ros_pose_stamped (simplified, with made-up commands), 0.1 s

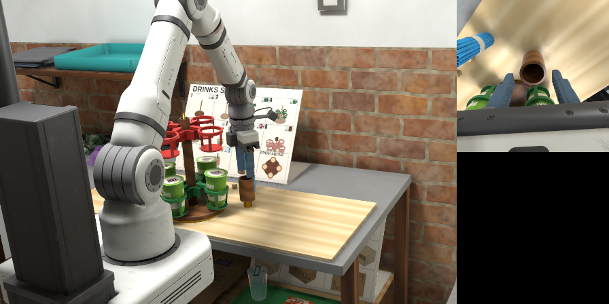R 576 66 121, 0 1 -100, -59 -81 0, 56. Camera -749 -794 714, 78 54 -32, 54 -84 -8
pose: {position: {x: 0.5759, y: 0.0656, z: 0.1206}, orientation: {x: -0.950, y: 0.311, z: 0.002, w: 0.002}}
gripper: {position: 0.0558}

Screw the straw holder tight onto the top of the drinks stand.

pose: {position: {x: 0.5760, y: 0.0656, z: 0.1133}, orientation: {x: -0.950, y: 0.311, z: 0.002, w: 0.002}}
